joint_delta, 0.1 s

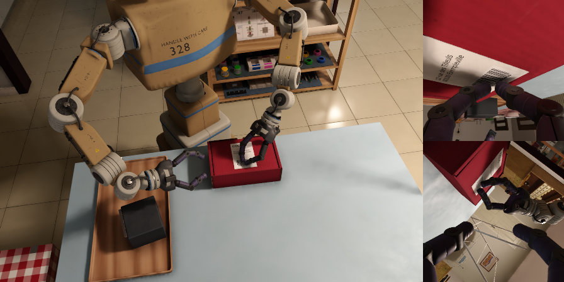R joints 83 55 -113 73 3 61 33, 472 -241 169, 12 95 -28, -53 30 79, 45, tips 0 -31 146, 0 30 146. L joints 88 1 -110 58 -30 23 -15, 490 -79 90, 6 -67 -74, 100 8 0, 4, tips 0 10 145, 0 -10 147. Torso joints 493. Base. Camera 1058 -535 1054, -56 33 -76, 57 82 -7

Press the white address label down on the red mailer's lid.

R506508496499495515497501t500500500i500500500 L512501507514488494511501t500500500i500500500 B500500500
